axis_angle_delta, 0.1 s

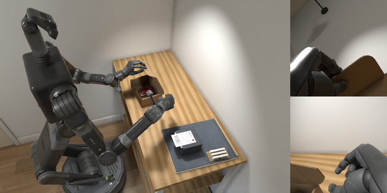R 509 -204 186, 27 78 -57, 96 -21 18, 12, tips 15 28 125, 15 65 126, 6 44 74, -10 40 66, -22 39 59. L 506 17 245, 96 -23 -16, -13 14 -98, 0, tips 15 -39 123, 22 -54 125, 4 -52 124, -12 -50 122, -28 -52 110. Base. Camera 22 -883 1048, 33 61 -72, 87 -49 -1

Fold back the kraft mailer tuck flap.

right position: 0.0 0.0 0.0; rotation: 0.02 1.00 -0.03 0.1; gripper: 1.1; thumb: 0.0 0.0 0.0; index: 0.0 0.0 0.0; middle: 0.0 0.0 -0.1; ring: 0.0 0.0 0.0; little: 0.0 0.0 -0.1
left position: -0.3 0.0 -1.2; rotation: -0.24 -0.97 -0.05 9.8; thumb: 0.2 -1.9 -0.8; index: -0.2 1.3 -0.5; middle: 0.0 0.3 -0.1; ring: 0.0 0.5 -0.2; little: 0.1 0.2 -0.1
base: 0.0 0.0 0.0
